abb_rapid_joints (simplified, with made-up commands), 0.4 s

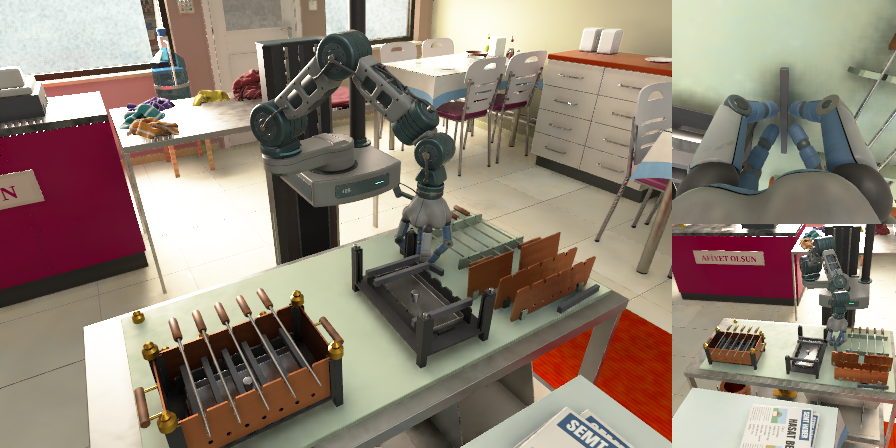R joints 80 -110 42 94 5 45 -29, 464 27 35, 1 -7 -100, 57 82 -5, 28, tips 0 -23 157, 23 0 158, 0 24 157, -23 0 158. Torso joints 576. Base. Camera 1155 -561 623, -78 40 -49, 48 88 -3
MoveAbsJ [79.7,-109.9,42.0,94.3,5.1,45.0,-29.0], v10, fine, tool0;
g_MoveTo 27.7;
Set_thumb [0.0,-23.2,157.4];
Set_index [23.3,0.0,157.5];
Set_middle [0.0,23.6,157.4];
Set_ring [-23.3,0.0,157.6];
Set_torso [576.1];
Set_base [0.0,0.0,0.0];

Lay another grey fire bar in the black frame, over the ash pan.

MoveAbsJ [79.8,-109.8,42.6,94.5,5.0,44.1,-29.0], v20, fine, tool0;
g_MoveTo 21.1;
Set_thumb [0.0,-18.2,157.4];
Set_index [18.3,0.0,157.5];
Set_middle [0.0,18.5,157.4];
Set_ring [-18.3,0.0,157.6];
